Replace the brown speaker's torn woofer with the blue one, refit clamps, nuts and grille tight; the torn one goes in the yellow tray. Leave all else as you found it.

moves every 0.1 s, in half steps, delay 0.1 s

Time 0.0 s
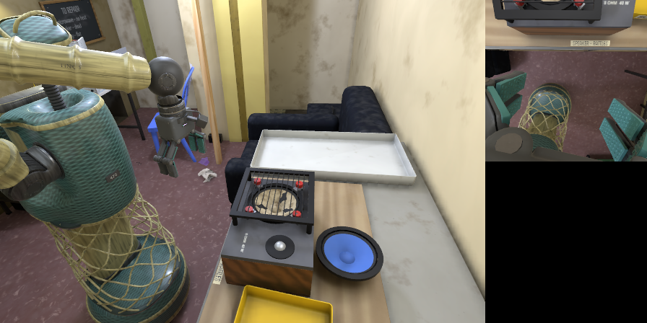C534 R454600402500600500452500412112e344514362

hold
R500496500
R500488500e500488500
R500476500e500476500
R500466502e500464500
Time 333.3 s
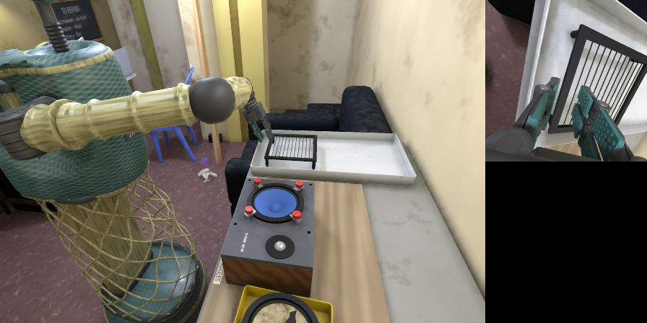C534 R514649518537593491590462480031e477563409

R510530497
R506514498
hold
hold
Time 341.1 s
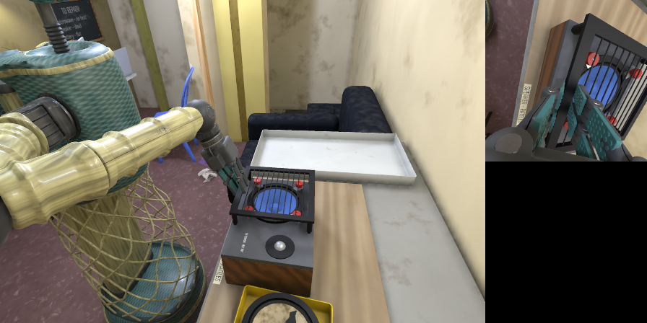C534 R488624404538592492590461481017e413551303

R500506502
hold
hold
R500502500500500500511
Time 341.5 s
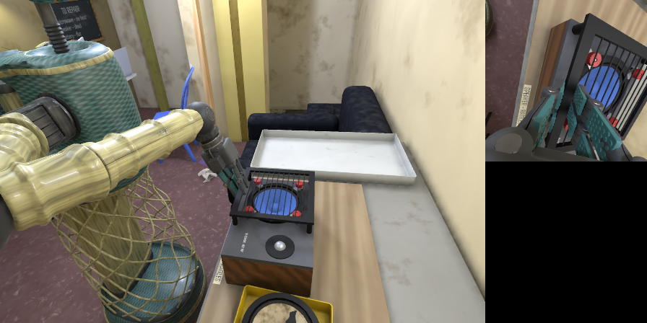C534 R488625405538592492590461480017e413552303

hold
hold
hold
R500492502
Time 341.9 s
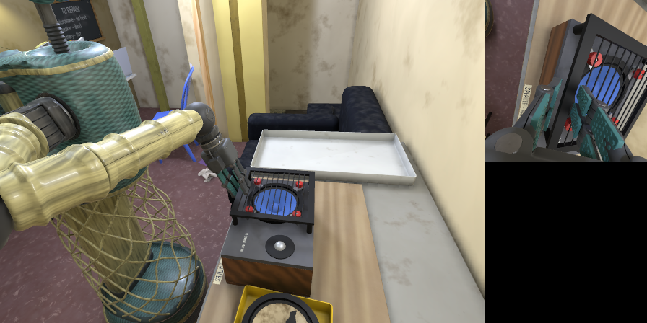C534 R488625404538592492590461480027e413552303

R492474503
R494460502496486506480e490482497
R510456499487456515500e498478504
R532466494482434523500e509474513
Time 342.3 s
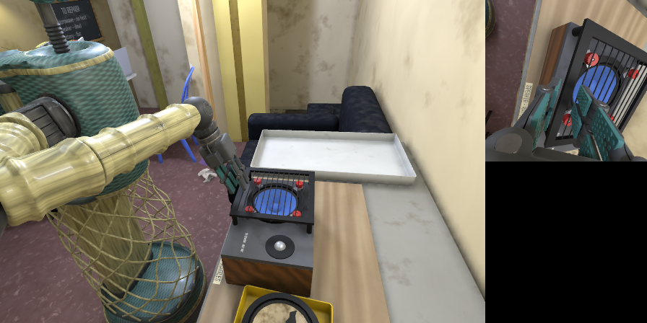C534 R487621405537593492591462485028e412549303

R549480492482426525500e519478517
R553492490482424523500e527490520
R555498488484422521500e531498520
R555500490488422521500e535506521
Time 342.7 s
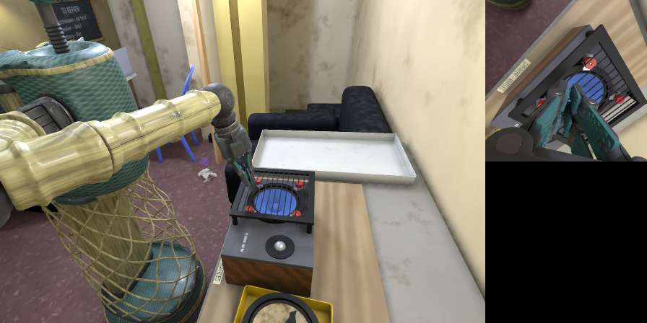C534 R496616403524597496590480538006e415545306

R555502488492420522500e536510523
R555506488494420522500e538514523
R551510490497422520500e540518525
R539520493499434516500e535522521
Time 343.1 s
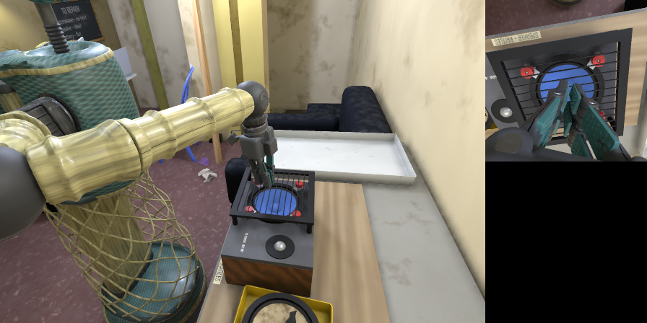C534 R508616400509600499556496583006e423547311

R524530496499452510500e523526512
R512522499500474504500e512518505
R502508498500490500500e504504502
hold
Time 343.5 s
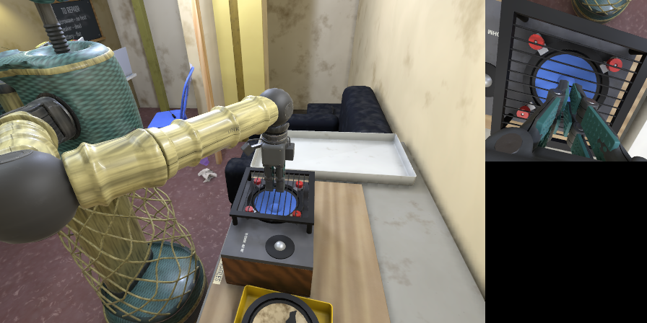C534 R514621399500600500522500598006e429552314

hold
R500504502
R502508500
R500510500
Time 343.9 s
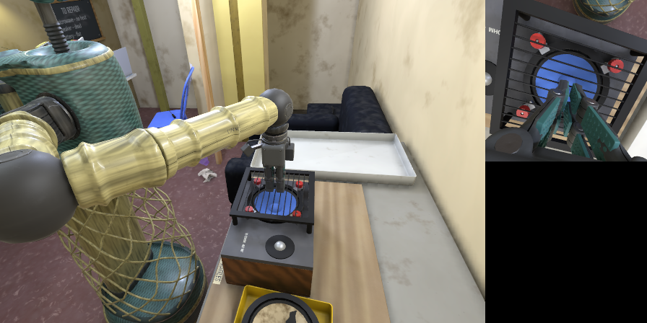C534 R514622399500600500521500598006e429552314

R500510502
R498510502
R500510502
R500514502
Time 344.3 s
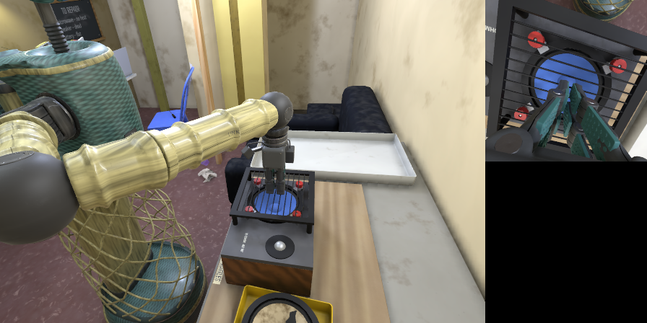C534 R514623399501600500521500598005e429552314

R500518502
R500522500
R500524500
R500524502
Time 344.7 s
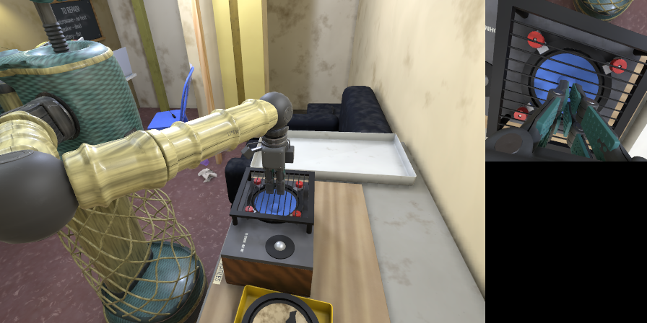C534 R514623399501600500521500598005e429552314

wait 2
R500502502e500504500
R500476502e498496500
R500438500e494476502
R498404500500500500540e490456503
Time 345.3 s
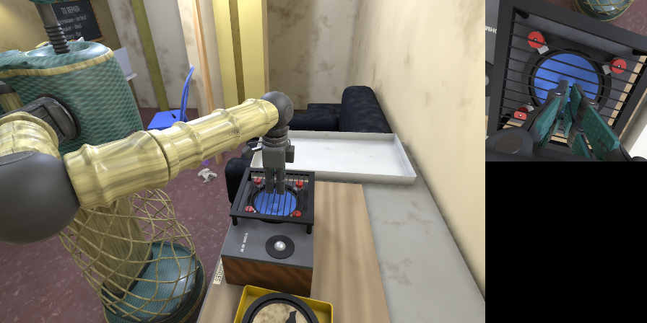C534 R514622399500600500521500598006e429552314

R498388502500500500540e490450505
R500392502500500500540e491452507
R502414500500500500540e493460508
R500438500500500502540e497472508
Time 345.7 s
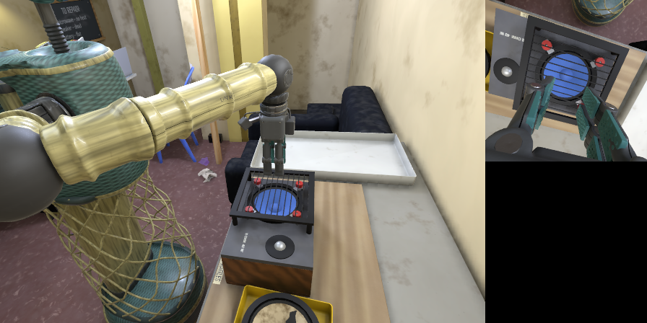C534 R514600399501600500521499598051e427542315

R500466502500500502540
R502490502500500500525
R502500500
R500500500
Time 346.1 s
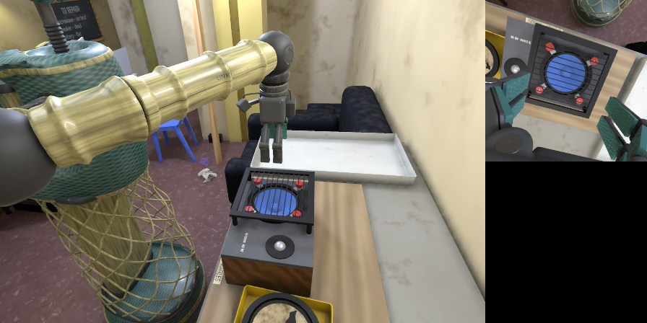C534 R514591399500600501521500598112e426538316

hold
hold
hold
hold
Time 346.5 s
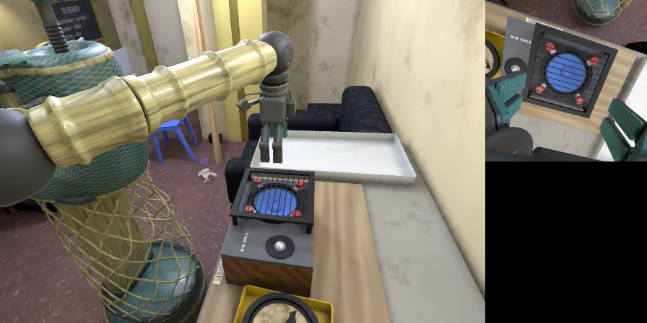C534 R514591399500600500521500598112e426538316

hold
hold
hold
hold
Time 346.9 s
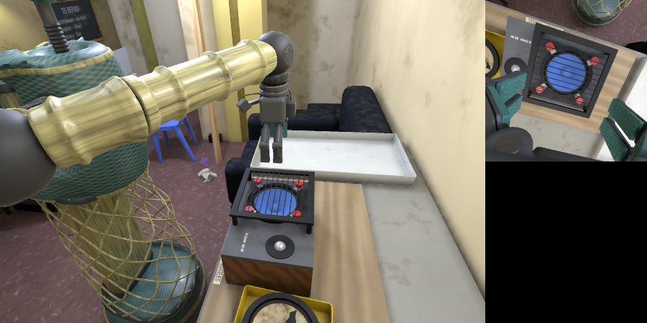C534 R514591399500600500521500598112e426538316

hold
hold
hold
hold
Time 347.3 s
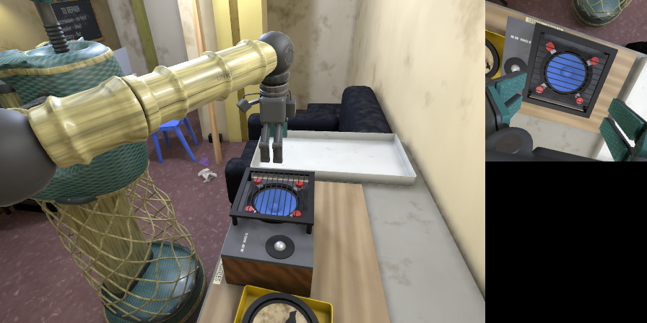C534 R514591399500600500521500598112e426538316

done
